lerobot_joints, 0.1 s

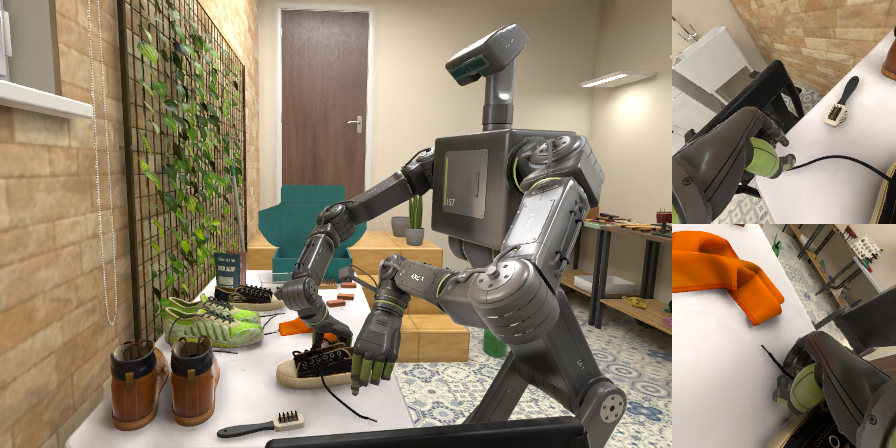R joints 60 15 -97 69 86 -98 -148, 372 -118 -4, 1 0 -100, -90 -44 0, 5, tips 18 32 106, 18 62 108, 6 44 75, -10 40 66, -21 40 59. L joints 52 32 -93 117 20 -110 144, 391 138 74, 17 -11 -98, -55 -83 -1, 5, tips 15 -32 125, 15 -61 125, 6 -44 74, -10 -40 66, -22 -39 59. Torso joints 452. Base. Camera 643 811 467, -29 -95 -13, -96 29 2
{"right_j1.pos": 60.1, "right_j2.pos": 15.1, "right_j3.pos": -96.6, "right_j4.pos": 69.2, "right_j5.pos": 86.3, "right_j6.pos": -98.3, "right_j7.pos": -147.9, "right_grip.pos": 6, "right_thumb_x.pos": 17.7, "right_thumb_y.pos": 32.2, "right_thumb_z.pos": 106.3, "right_index_x.pos": 18.0, "right_index_y.pos": 61.7, "right_index_z.pos": 107.5, "right_middle_x.pos": 6.4, "right_middle_y.pos": 43.6, "right_middle_z.pos": 74.8, "right_ring_x.pos": -9.8, "right_ring_y.pos": 40.4, "right_ring_z.pos": 66.0, "right_little_x.pos": -21.1, "right_little_y.pos": 39.6, "right_little_z.pos": 59.4, "left_j1.pos": 52.3, "left_j2.pos": 31.7, "left_j3.pos": -92.9, "left_j4.pos": 117.5, "left_j5.pos": 20.0, "left_j6.pos": -109.9, "left_j7.pos": 144.2, "left_grip.pos": 5, "left_thumb_x.pos": 15.2, "left_thumb_y.pos": -32.3, "left_thumb_z.pos": 124.5, "left_index_x.pos": 15.4, "left_index_y.pos": -61.3, "left_index_z.pos": 125.2, "left_middle_x.pos": 6.4, "left_middle_y.pos": -43.5, "left_middle_z.pos": 74.0, "left_ring_x.pos": -10.1, "left_ring_y.pos": -39.7, "left_ring_z.pos": 66.3, "left_little_x.pos": -21.6, "left_little_y.pos": -39.2, "left_little_z.pos": 59.4, "t1.pos": 452.4, "forward.pos": 0.0, "left.pos": 0.0, "turn_left.pos": 0.0}

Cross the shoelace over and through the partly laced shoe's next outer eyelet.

{"right_j1.pos": 59.7, "right_j2.pos": 14.9, "right_j3.pos": -96.7, "right_j4.pos": 68.3, "right_j5.pos": 86.1, "right_j6.pos": -97.9, "right_j7.pos": -148.2, "right_grip.pos": 0, "right_thumb_x.pos": 17.7, "right_thumb_y.pos": 36.5, "right_thumb_z.pos": 106.2, "right_index_x.pos": 18.1, "right_index_y.pos": 57.5, "right_index_z.pos": 107.5, "right_middle_x.pos": 6.5, "right_middle_y.pos": 43.6, "right_middle_z.pos": 74.1, "right_ring_x.pos": -9.9, "right_ring_y.pos": 40.5, "right_ring_z.pos": 66.0, "right_little_x.pos": -21.7, "right_little_y.pos": 39.5, "right_little_z.pos": 58.9, "left_j1.pos": 52.3, "left_j2.pos": 31.7, "left_j3.pos": -92.9, "left_j4.pos": 117.3, "left_j5.pos": 20.1, "left_j6.pos": -109.7, "left_j7.pos": 144.1, "left_grip.pos": 5, "left_thumb_x.pos": 15.1, "left_thumb_y.pos": -32.5, "left_thumb_z.pos": 124.5, "left_index_x.pos": 15.5, "left_index_y.pos": -62.0, "left_index_z.pos": 125.2, "left_middle_x.pos": 6.4, "left_middle_y.pos": -43.5, "left_middle_z.pos": 74.1, "left_ring_x.pos": -10.1, "left_ring_y.pos": -39.7, "left_ring_z.pos": 65.8, "left_little_x.pos": -21.4, "left_little_y.pos": -39.3, "left_little_z.pos": 59.3, "t1.pos": 452.5, "forward.pos": -0.2, "left.pos": -0.1, "turn_left.pos": 0.0}
